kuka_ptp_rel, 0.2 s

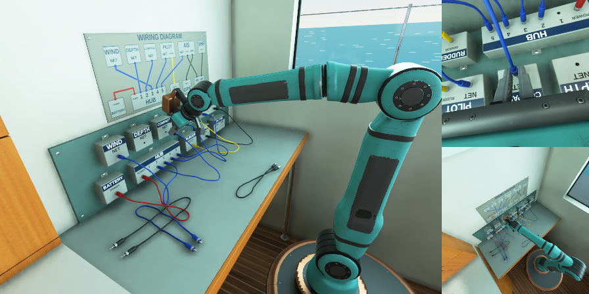R joints -8 -9 109 -10 36 14, 713 71 192, 71 -1 -70, 0 100 -1, 12. Camera 107 696 531, 47 -76 -44, -86 -51 -4

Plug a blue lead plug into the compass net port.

GRIP(0.0)
